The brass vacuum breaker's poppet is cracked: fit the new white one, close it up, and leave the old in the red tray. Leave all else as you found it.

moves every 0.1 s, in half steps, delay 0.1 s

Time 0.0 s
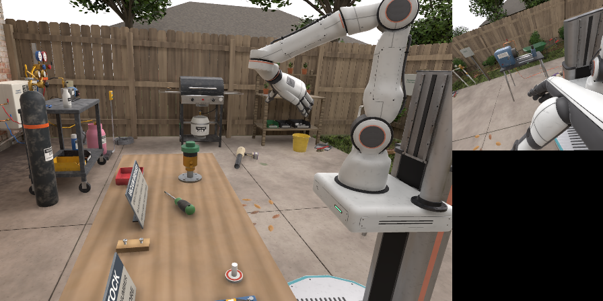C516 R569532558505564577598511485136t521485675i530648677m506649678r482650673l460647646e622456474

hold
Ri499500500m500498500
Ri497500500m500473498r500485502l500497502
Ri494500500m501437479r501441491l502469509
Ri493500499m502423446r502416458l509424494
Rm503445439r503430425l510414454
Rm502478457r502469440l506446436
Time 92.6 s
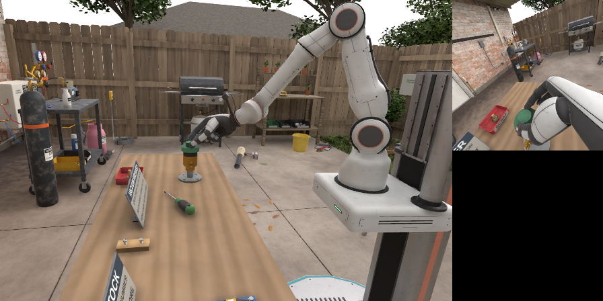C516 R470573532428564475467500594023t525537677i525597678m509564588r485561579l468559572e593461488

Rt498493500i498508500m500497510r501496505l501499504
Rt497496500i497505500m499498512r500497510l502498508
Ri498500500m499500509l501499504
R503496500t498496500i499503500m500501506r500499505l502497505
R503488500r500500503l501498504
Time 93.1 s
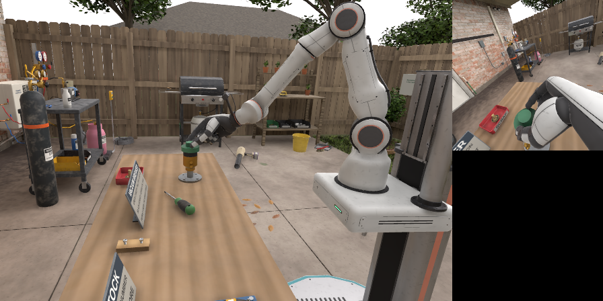C516 R470573532428564475467500594031t522530677i522604678m509561602r486557589l469556579e593461488

R510474504m500500503r500500503
R523456508
R540444513r500500502l500501502
R554438518
R557442520
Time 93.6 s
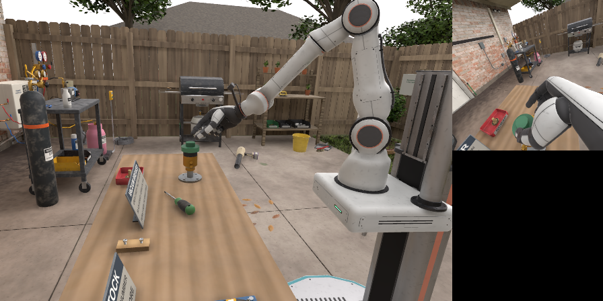C516 R476563534428564475467500594037t521526677i522607678m509561605r486557593l470555584e602458484

R553446519
R546456515
R533466511
R521480506
R509492502
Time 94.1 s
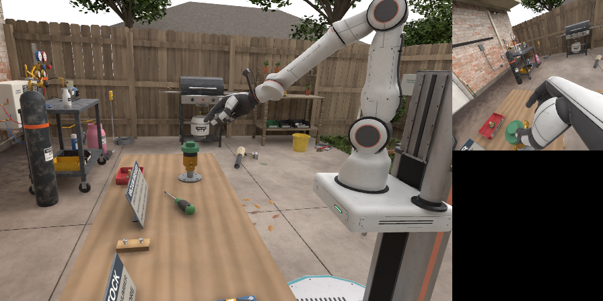C516 R488551539428564475467500594037t521526677i522607678m509561605r486557594l470555585e618456476

hold
hold
R500498500
hold
hold
hold
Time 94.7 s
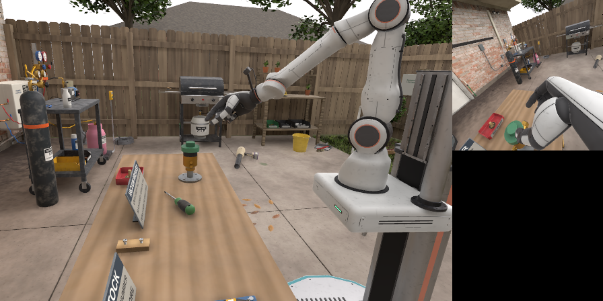C516 R488551539428564475467500594037t521526677i522607678m509561605r486557594l470555585e618456476

hold
hold
hold
hold
hold
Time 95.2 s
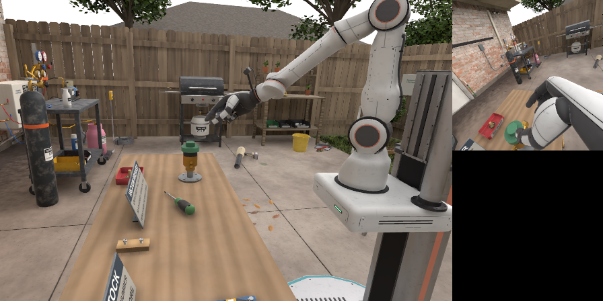C516 R488551539428565475467500594037t521526677i522607678m509561605r486557594l470555585e618456476

hold
hold
hold
hold
hold
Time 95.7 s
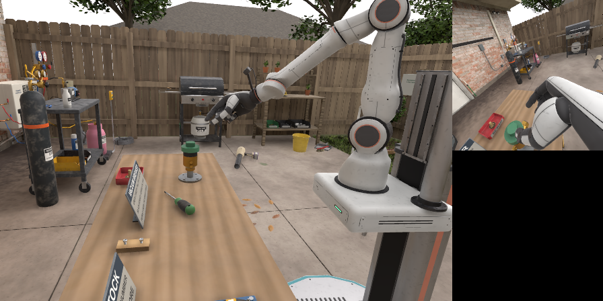C516 R488551539428565475467500594037t521526677i522607678m509561605r486557594l470555585e618456476

done
